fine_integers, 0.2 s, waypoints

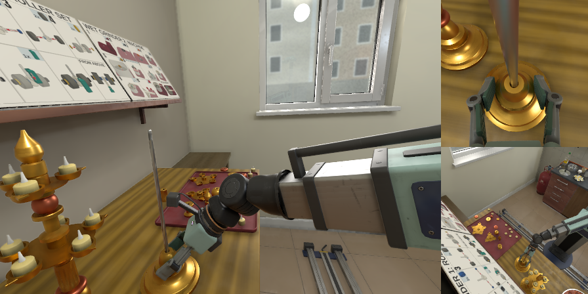R 677 -220 52, 73 13 -67, 17 -98 0, 59. Camera 474 121 403, 19 -95 -25, -98 -18 -6
67692,-21952,5247,-27964,-2444,-12467,5867

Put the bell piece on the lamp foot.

67671,-21948,5343,-27961,-2526,-12340,7282
